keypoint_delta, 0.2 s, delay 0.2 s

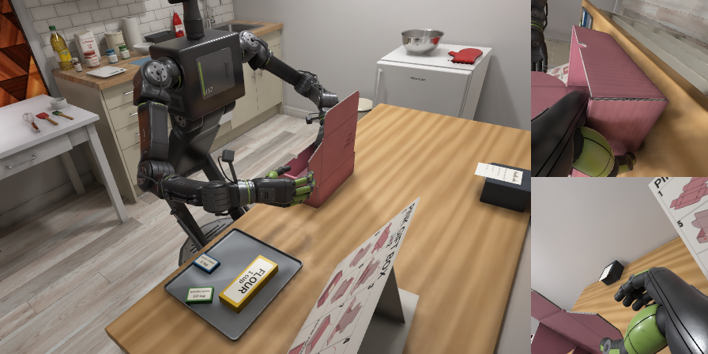R 49 490 756, 58 13 81, 81 0 -58, 52, tips 15 13 124, 21 80 126, 4 80 125, -12 81 122, -27 83 109. L 193 654 1059, 43 82 -38, 67 0 75, 31, tips 15 -24 125, 21 -70 125, 4 -70 125, -13 -70 122, -27 -73 109. Base. Camera 1519, -4 55 83, 100 7 0

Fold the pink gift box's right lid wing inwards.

R501501500507496496499498499t500501499m500500500r500500500l500500500 L500500500497499496503499503t500500500i500500500m500500500r500499499l500500500 B500500500
